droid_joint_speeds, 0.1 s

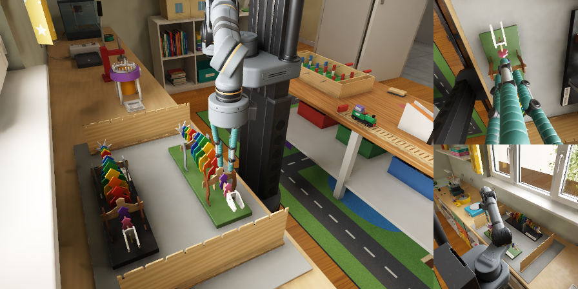R joints -16 -47 58 55 -22 79 -75, 434 483 205, 0 1 -100, 90 43 0, 24. Torso joints 797. Base. Camera 797 1035 710, -42 -71 -56, -86 51 0

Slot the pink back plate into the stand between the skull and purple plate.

[-0.22, 0.26, -0.32, -0.10, -0.18, 0.51, -0.23, 0.50, 0.000, 0.000, 0.000, 0.00]
